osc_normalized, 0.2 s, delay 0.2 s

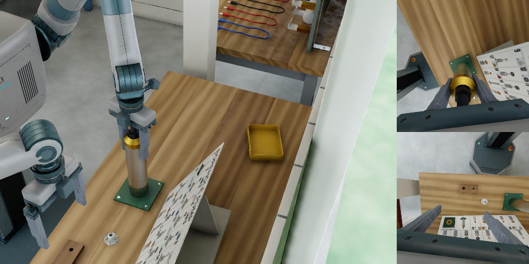R 541 -313 266, 0 0 -100, 0 100 0, 128. L 521 20 192, 0 -1 -100, 99 -14 0, 60. Base. Camera 1119 -796 1221, -32 65 -69, 89 46 2

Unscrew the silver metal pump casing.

[0.002, 0.000, -0.001, 0.000, 0.000, 0.000, -1.00, 0.002, 0.000, -0.001, 0.000, 0.000, 0.000, -0.16, 0.000, 0.000, 0.000]
